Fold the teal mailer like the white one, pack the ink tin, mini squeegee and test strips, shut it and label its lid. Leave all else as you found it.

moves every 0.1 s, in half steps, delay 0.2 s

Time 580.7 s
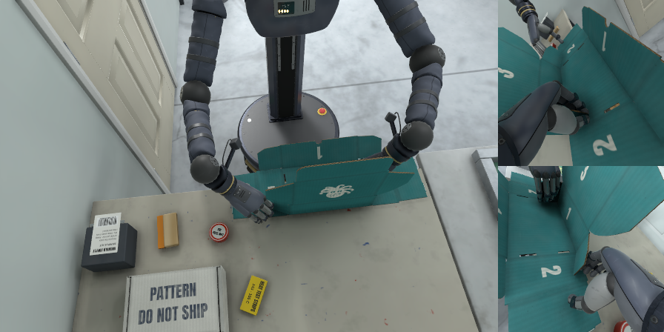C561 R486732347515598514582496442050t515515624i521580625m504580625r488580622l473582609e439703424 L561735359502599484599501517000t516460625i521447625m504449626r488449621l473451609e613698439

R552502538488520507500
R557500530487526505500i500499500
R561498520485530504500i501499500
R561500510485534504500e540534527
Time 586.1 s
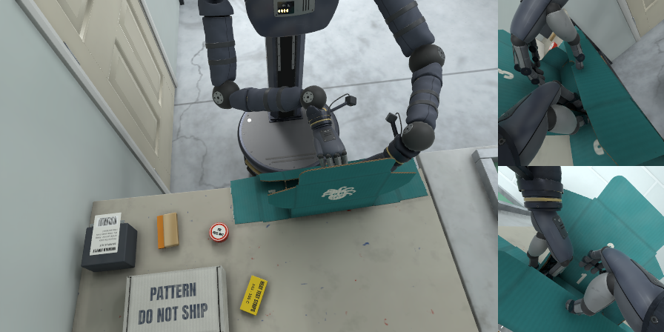C561 R542720361513584448520446418068t515506624i521588625m504589625r488589622l473589609e461719437 L562735358502599484598501518000t517460624i522447625m504448626r488449621l473451609e613698439

R476460542515480506500t500504500
R456458533522478507500t499501501
R433470524522482507500t499499501 L512532496502498497500
R415486522519486508500t499496500
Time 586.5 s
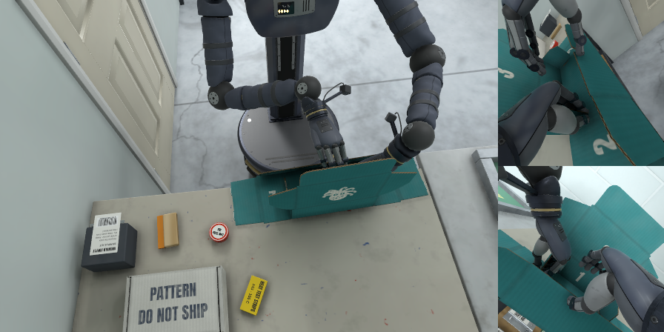C561 R538714369515589456529453417061t515512624i521588625m504589625r488589622l473589609e453717434 L562735358502599484598501520000t517460624i522446625m504448626r488449621l473451609e614698439

R406498521516488509500t500494500
R403504518516490509500
R401506517514492507500t501496500e402476523
R401506517514494507500
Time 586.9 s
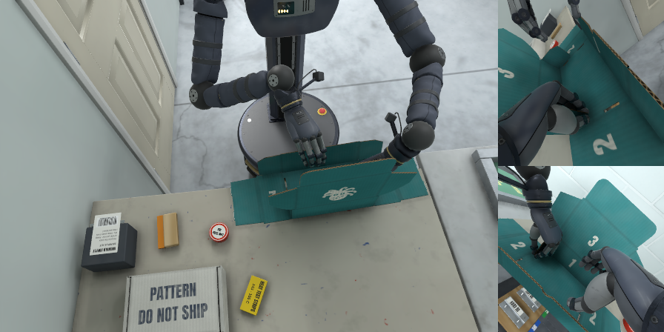C561 R520711375514594469540466415066t514508625i521588625m504589625r488589622l473589609e436714436 L562735358502599484598501520000t517460624i522446625m504448626r488449621l473451609e614698439

R401506517514494507500
R409506516514494507500
R444504508509496504500
R481504499
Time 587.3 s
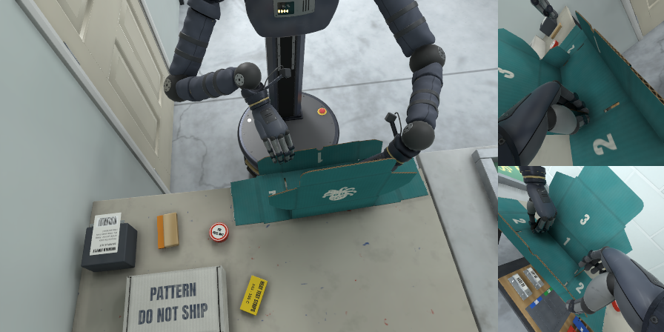C561 R501711379511597478545475414068t515505625i521588625m504589625r488589622l473589609e420709441 L562735358502599484598501520000t517460624i522446625m504448626r488449621l473451609e614698439

hold
hold
hold
hold
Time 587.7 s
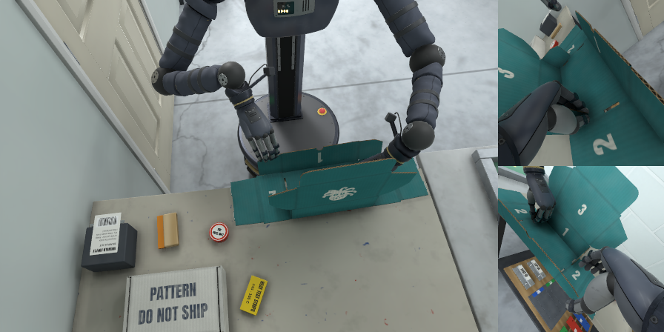C561 R493711381510598482547479414068t515505625i521588625m504589625r488589622l473589609e413706444 L562735358502599484598502520000t517460624i522446625m504448626r488449621l473451609e614698439

hold
R505504493
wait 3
R474516528498504499500
R448534559495510497500
R451554558487514491500
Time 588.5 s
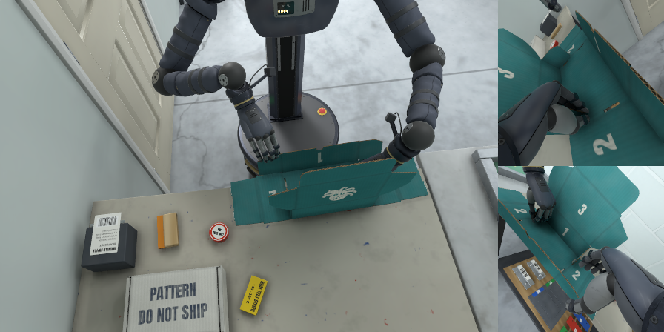C561 R493712381510598481547479414069t515505625i521588625m504589625r488589622l473589609e411706447 L562735358502599484598502520000t517460624i522446625m504448626r488449621l473451609e614698439

R472566534479516485500
R490572510474516482500
R501572496471514482500
R504572483470512484500
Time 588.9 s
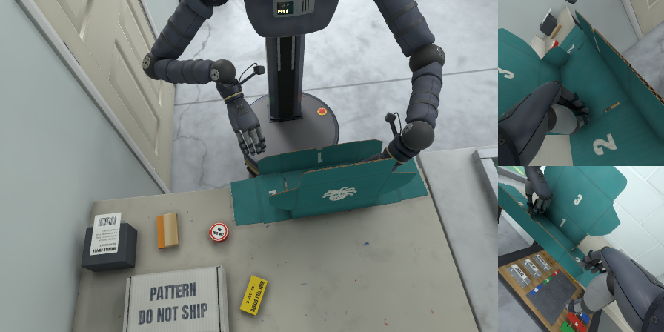C561 R484723392516594468535465413069t515505625i521588625m504589625r488589622l473589609e402709472 L562735358502599484598501520000t517460624i522446625m504448626r488449621l473451609e614698439

R506570473467510487500
R510558461469510489500
R514542451476510489500
R520516443492506490500
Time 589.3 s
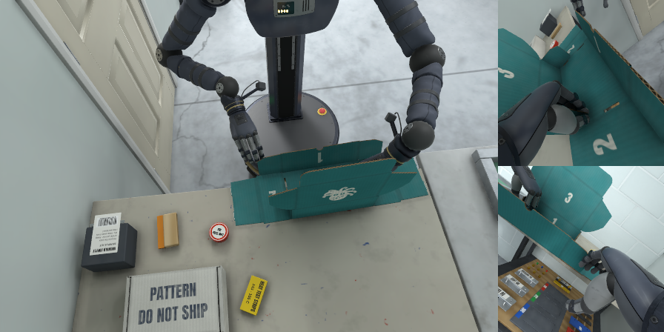C561 R484735388522583449524445420069t515505625i521589625m504589625r488589622l473589609e410718487 L562735358502599484598501520000t517460624i522446625m504448626r488449621l473451609e614698439

R523494438507500490500
R531480441521494490500e475482395
R537478453530492491500e468470384
R543478466536494498500
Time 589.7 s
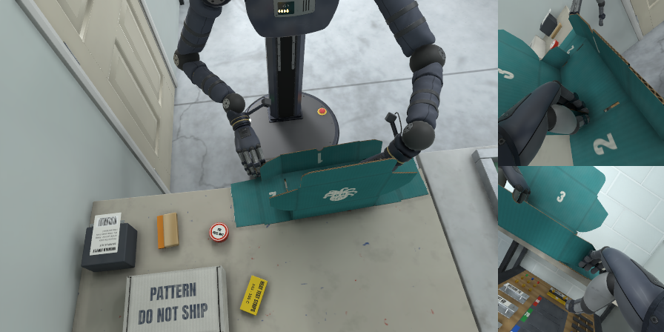C561 R489738376528578443516438423068t515505625i521588625m504589625r488589622l473589609e419724480 L562735358502599484598501520000t517460624i522446625m504448626r488449621l473451609e614698439

R546478476538496504500
R547478484538500512500i501502500
R544482492534502514500
R531488497522500510500i501503500
